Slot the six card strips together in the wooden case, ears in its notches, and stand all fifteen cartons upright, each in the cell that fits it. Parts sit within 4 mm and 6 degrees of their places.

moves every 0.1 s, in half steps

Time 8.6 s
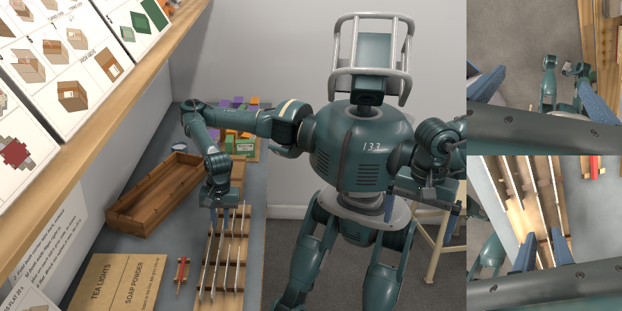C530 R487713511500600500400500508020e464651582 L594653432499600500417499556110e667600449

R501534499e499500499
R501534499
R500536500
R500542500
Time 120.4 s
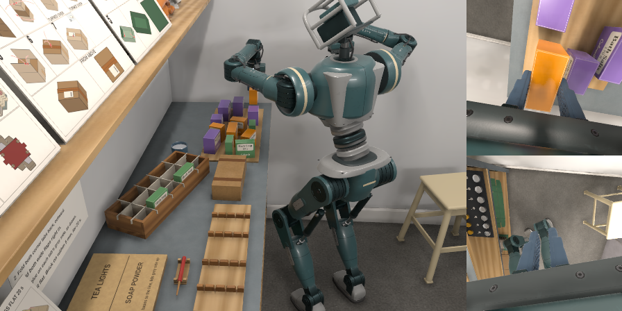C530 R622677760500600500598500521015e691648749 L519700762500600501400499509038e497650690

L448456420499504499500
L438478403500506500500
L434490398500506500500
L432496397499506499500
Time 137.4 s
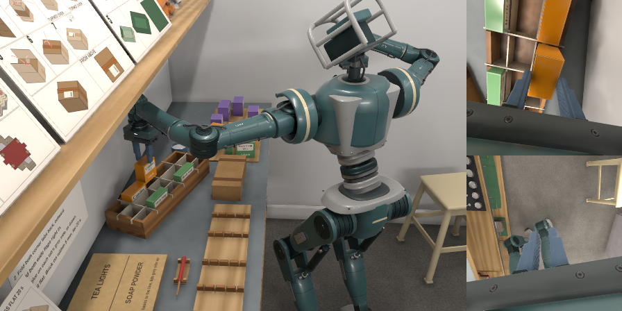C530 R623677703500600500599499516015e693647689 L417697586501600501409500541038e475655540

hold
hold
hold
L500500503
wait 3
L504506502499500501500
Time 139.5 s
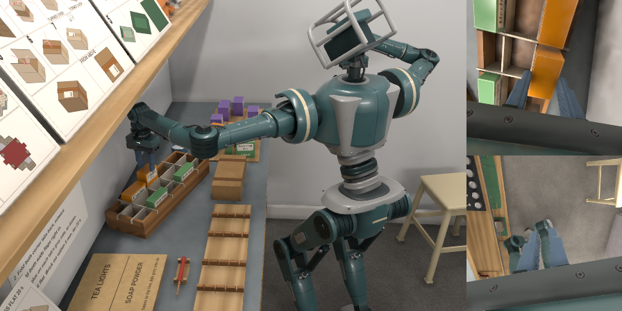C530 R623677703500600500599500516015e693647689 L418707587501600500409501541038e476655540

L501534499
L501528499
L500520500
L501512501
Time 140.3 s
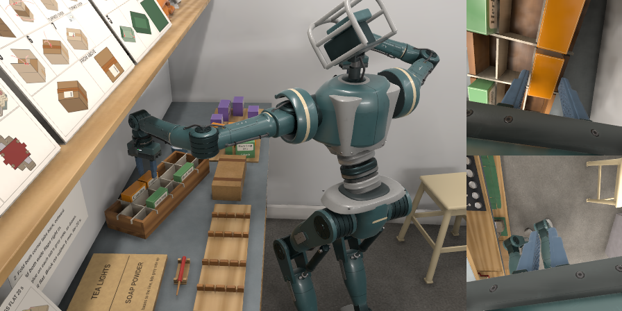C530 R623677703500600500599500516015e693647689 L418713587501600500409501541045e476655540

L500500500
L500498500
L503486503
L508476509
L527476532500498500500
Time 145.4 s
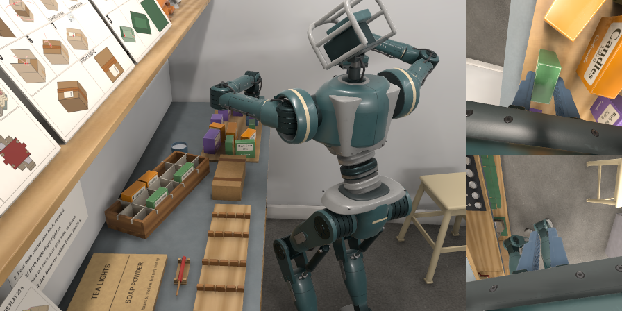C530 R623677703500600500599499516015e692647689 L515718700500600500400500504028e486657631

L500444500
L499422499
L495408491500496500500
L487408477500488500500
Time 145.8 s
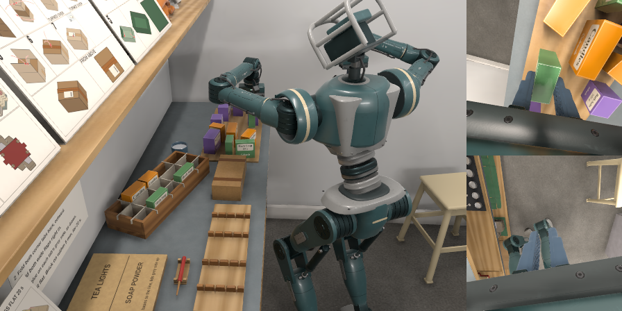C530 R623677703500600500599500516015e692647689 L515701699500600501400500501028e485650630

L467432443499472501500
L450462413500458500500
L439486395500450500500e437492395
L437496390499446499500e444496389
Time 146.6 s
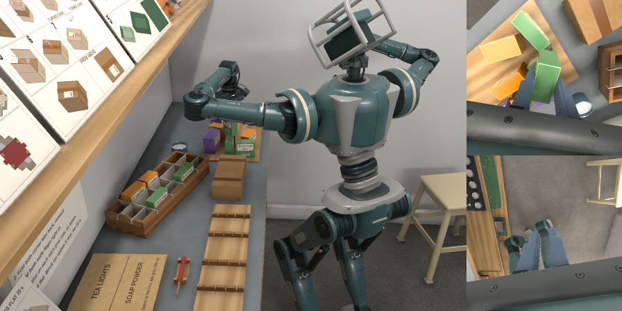C530 R623677703500600500599500516015e693647689 L490694656500600500424500435028e466647589

L435500388500444500500
L435500388500444500500
L435500388500446500500
L435500388497446500500
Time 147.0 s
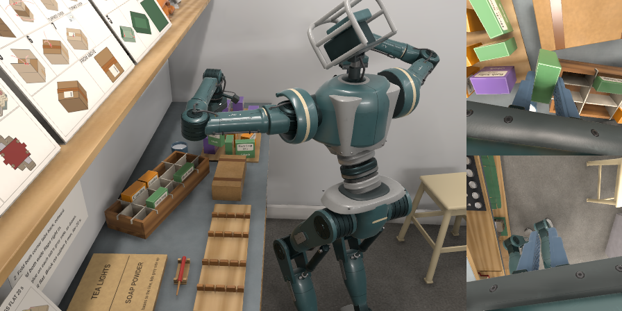C530 R623677703500600500599500516015e693647689 L477694633500600501456501410028e467651562

L435500388497446500500
L435500391500446500500
L435500391500444500500e551528404
L435500388499444501500
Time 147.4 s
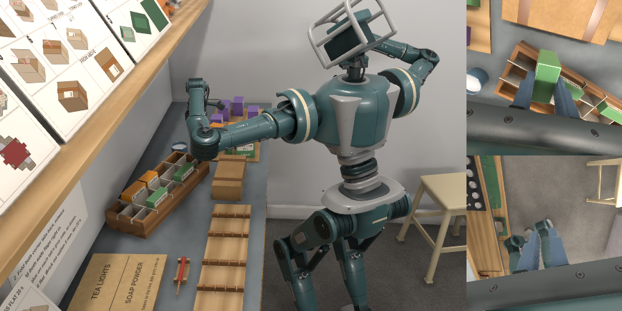C530 R623677703500600500599500516015e693647689 L463694609500600501495501400028e476656539

L437500390499446501500
L437502390499446499500e551504434
L434500390499446499500e549480441
L434500390500446500500e548468448
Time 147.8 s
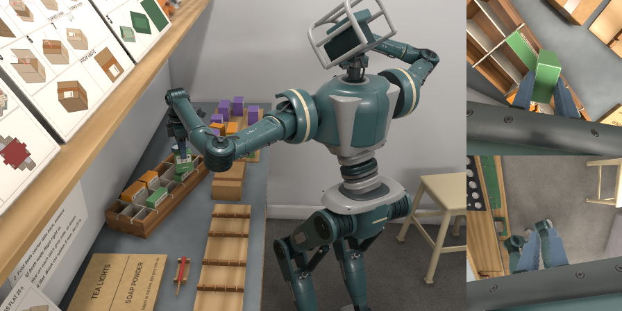C530 R623677703500600500599500516015e693647689 L449694585501600501535500406028e487657525

Re500500500 L435498391499446501500e543470458
L437500390499446501500e535472470
L435500391499446501500
L435498391500448500500
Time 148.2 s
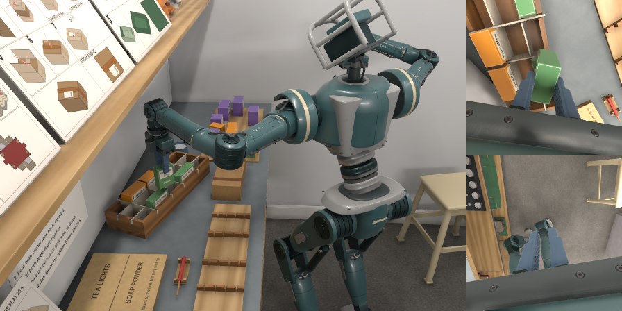C530 R623677703500600500599500516015e692648689 L436694561500600501569500427028e495651518

L438498397500450500500
L443500406499454501500
L454504423499460501500e496500504
L464508440499470501500e490506507
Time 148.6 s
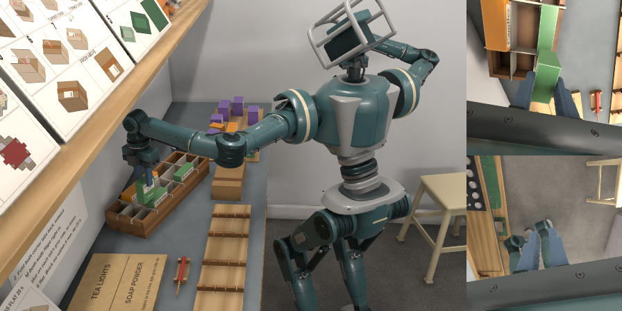C530 R623677703500600500599500516015e692648689 L425694542500600501588500453028e495650517

L476514465499482501500
L487516482499490501500
L495510494500496500500
hold
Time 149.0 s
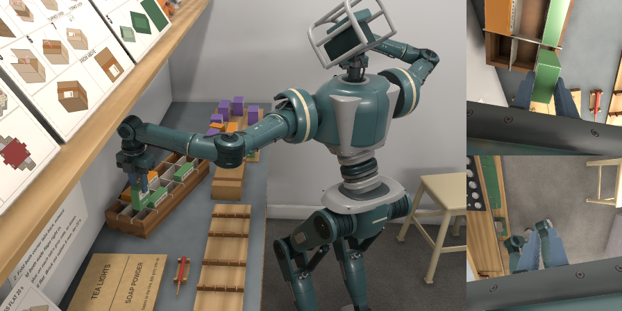C530 R623677703500600500599500516015e693647689 L422697539500600501591500459028e494651518

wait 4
L501500501
hold
hold
L500498500
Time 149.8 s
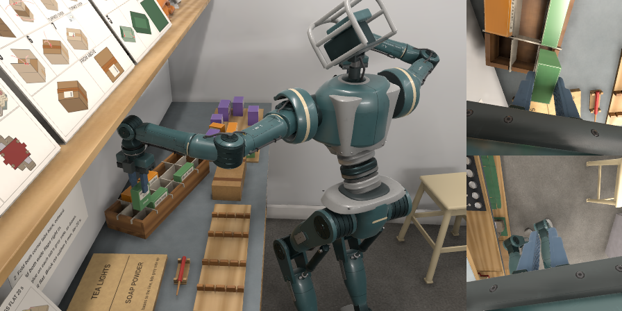C530 R623677703500600500599500516015e693647689 L422697539500600501591500459028e494651518

hold
L500500500
L500510497
L500520497
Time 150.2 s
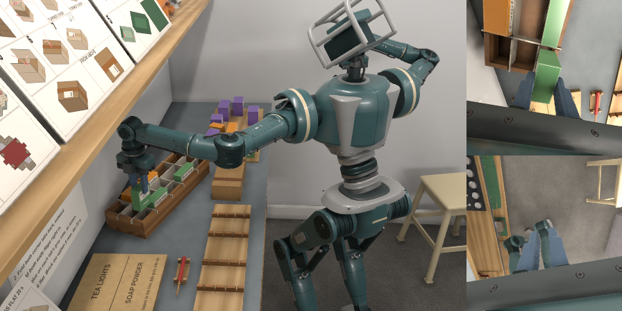C530 R623677703500600500599500516015e693647689 L422698539500600501591500459028e494651518

L500530497501500501500
L500534500
L500528500
L500520500
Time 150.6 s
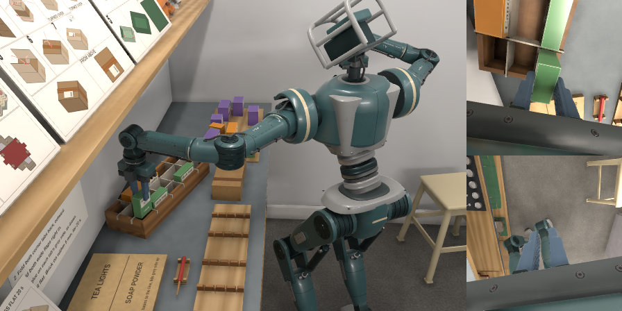C530 R623677703500600500599500516015e693647689 L422704538500600501591501459028e495652518

L500516500
L500512500
hold
L500502500
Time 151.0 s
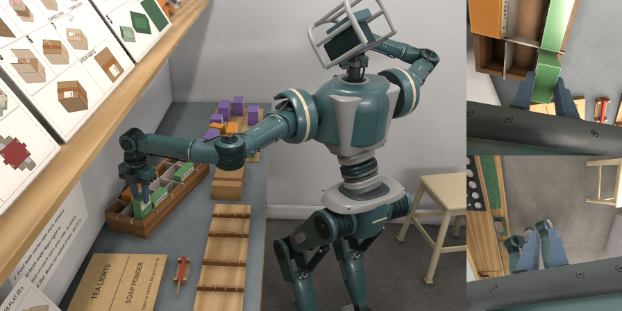C530 R623677703500600500599500516015e693647689 L422707538500600501591501459028e495652517

hold
hold
L500508500
L501518501
L500528503e496512501
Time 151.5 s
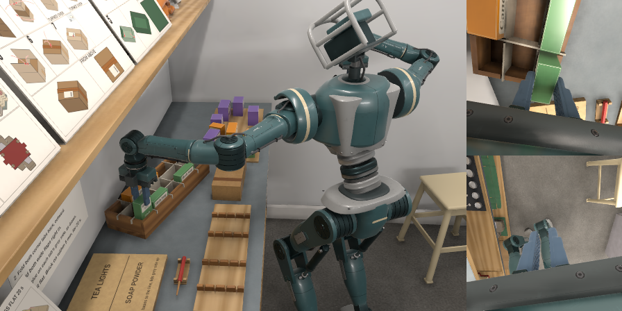C530 R623677703500600500599500516015e693647689 L422709539500600501591501459028e495652517

L499536501
L500536500
L501528499
L500518500
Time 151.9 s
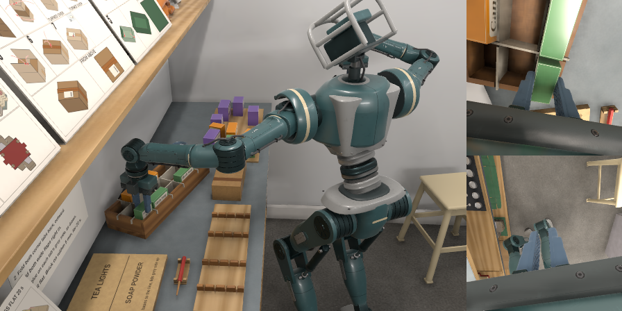C530 R623677703500600500599500516015e692647689 L422716539500600501591501459028e495654518

L500510500
L500504500
L500502500500500500510
L500500500500500500507
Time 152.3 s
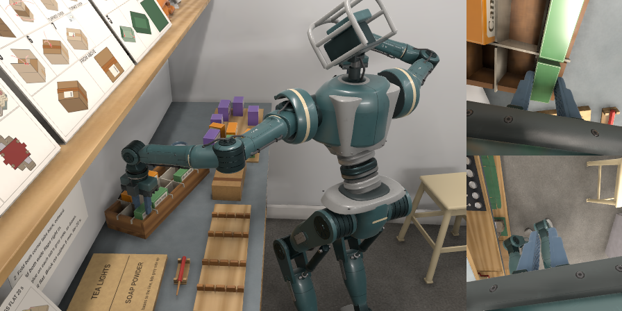C530 R623677703500600500599500516015e692647689 L422717539500600501591501459035e494655518

hold
L500500500
L500498500
L500488500
L501474501
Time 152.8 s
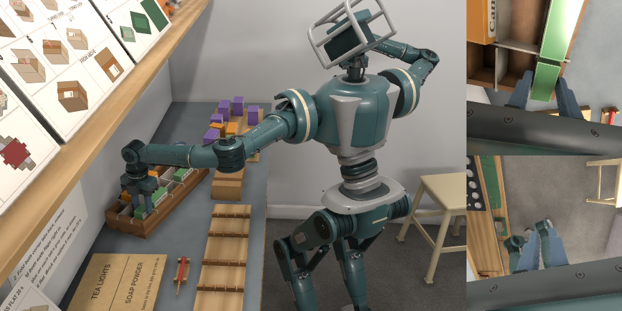C530 R623677703500600500599499516015e692647689 L422716539500600501591501459035e494654518

L508460520500506500500
L515452543500514500503e501496499
L526468576500522500500e499500501
L535488603500530500500e487500509
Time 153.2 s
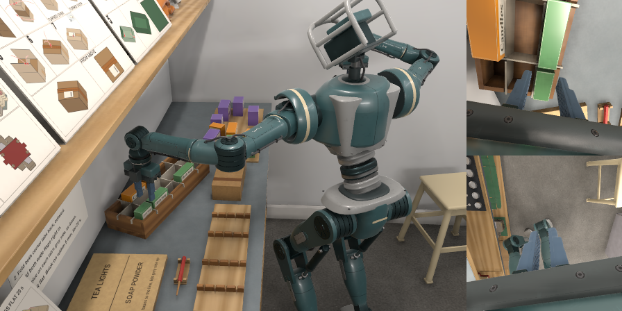C530 R623677703500600500599499516015e692647689 L426708548499600501587501451038e495653517

L539500616499534499500e479502516
L540502618500534500500
L542500619501534499500
L542500619501536499504
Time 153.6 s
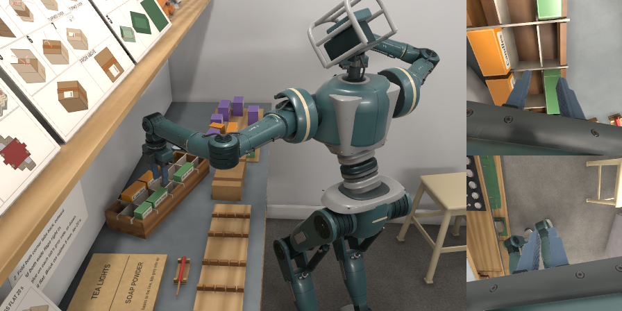C530 R623677703500600500599499516015e693647689 L434708573499600501572501430038e490653522

L542500619500536500500
L540500618500534500505
L540500618500534500500e452508560
L542500616501534499500
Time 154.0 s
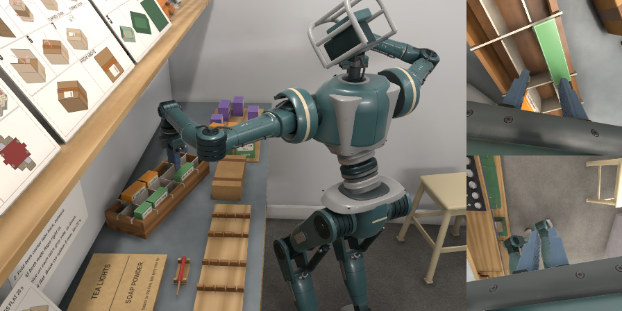C530 R623677703500600500599499516015e693647689 L443708598499600500551500414044e480653533

L540500618501534499500
L540500618500534500503
L540500618500534500500
L540500618500534500500
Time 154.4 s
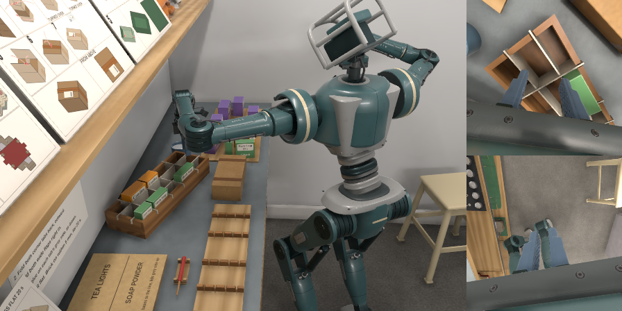C530 R623677703500600500599499516015e692648689 L451708623500600500528500404047e470655551

L540500618500536500500
L540500618500536500503e476500607
L540500618503534500500e485496608
L539498619503534500500
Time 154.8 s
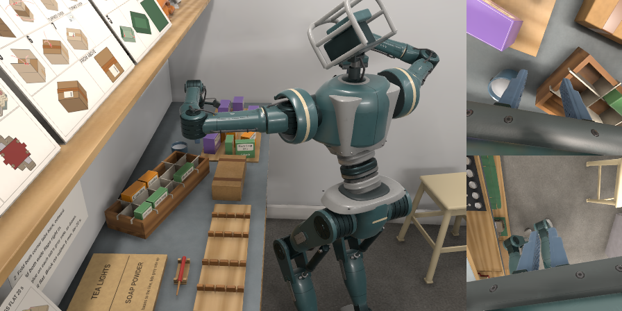C530 R623677703500600500599499516015e692647689 L460708649500600500502500400050e465655574

L540500618500534500500
L540500618500534500503
L540500618501534501500
L539500613501534501500
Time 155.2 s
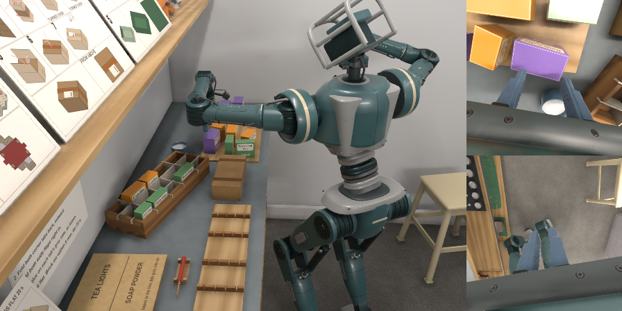C530 R623677703501600500599499516015e692647689 L469708674500600500477500403053e468656599

L535502603501530501500
L529502588500526500500
L519504562500518500500
L511506536503510500500
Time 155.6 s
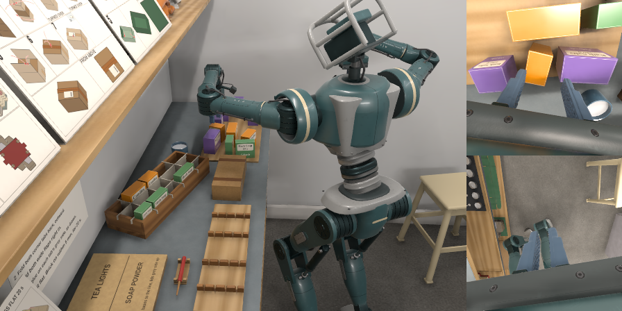C530 R623677703500600500599499516015e692647689 L475708693500600499459499409053e476656618

L504506516503504500500
hold
hold
hold
hold
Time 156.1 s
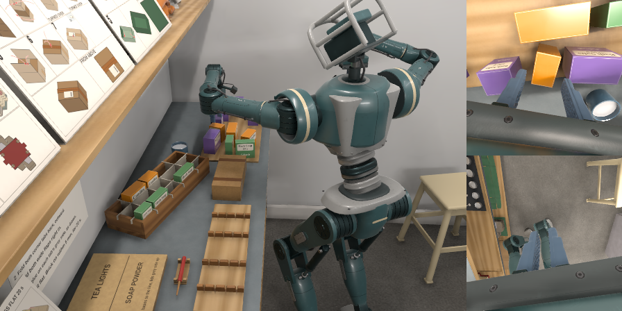C530 R623677703500600500599500516015e692647689 L476709695500600500457500410053e477656620

hold
L499500499
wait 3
L500508500500500500496
L499518499500498500500
L500532497
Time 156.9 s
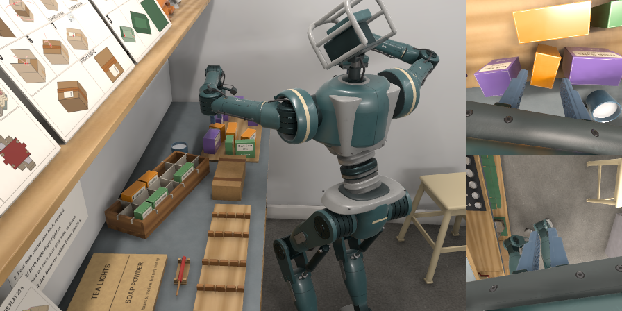C530 R623677703500600500599500516015e693647689 L476710695500600500458500409049e477657620

L501538499500496500500
L501538499
L500530500
L500520500
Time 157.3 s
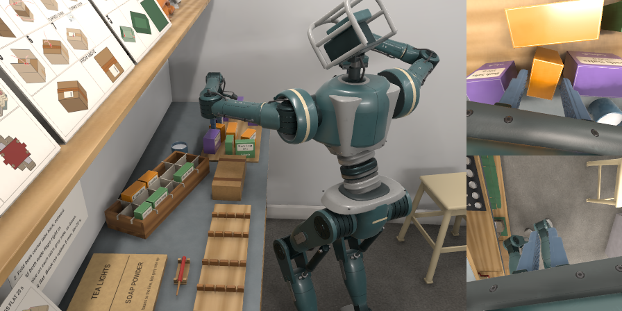C530 R623677703500600500599500516015e692647689 L476718694500600500459500409049e477660619

L500512500
L501506501
L501502501500500500481
L500500500
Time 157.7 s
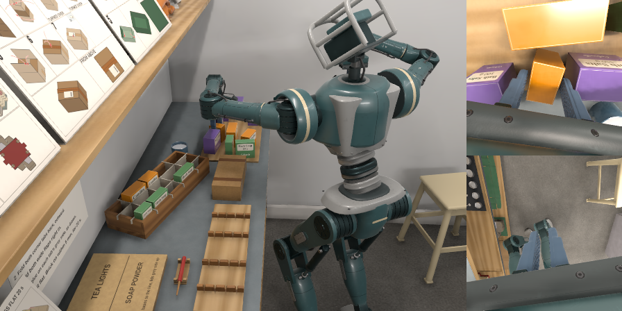C530 R623677703500600500599500516015e692647689 L476720694500600500459500409047e477661620

hold
hold
L500498500
L500486500
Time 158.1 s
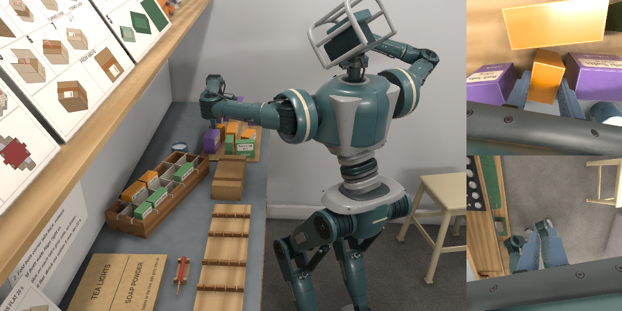C530 R623677703500600500599500516015e692647689 L476720694500600500459500409038e477661619

L500468500
L500442500
L499420499
L492404488500504500500
